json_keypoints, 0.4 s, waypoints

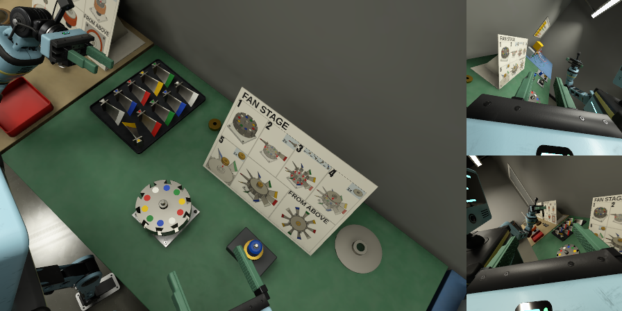R 418 -197 1266, 6 100 -7, 95 -8 -31, 110. L 415 326 1203, 47 -88 -3, -76 -42 50, 40. Base. Camera 369 -263 1828, 29 35 -89, 86 -50 9
{"right": {"points": [409.9, -316.0, 1274.6, 356.1, -191.2, 1286.7, 479.1, -202.0, 1245.9]}, "left": {"points": [358.6, 431.7, 1206.5, 391.5, 313.0, 1217.8, 437.5, 338.3, 1187.9]}, "base": [0.0, 0.0, 0.000]}

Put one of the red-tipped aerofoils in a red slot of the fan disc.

{"right": {"points": [409.7, -316.1, 1274.3, 355.9, -191.3, 1286.5, 478.9, -202.0, 1245.7]}, "left": {"points": [423.7, 432.1, 1155.7, 488.2, 326.5, 1154.7, 509.9, 357.5, 1107.6]}, "base": [-0.1, -0.1, 0.000]}
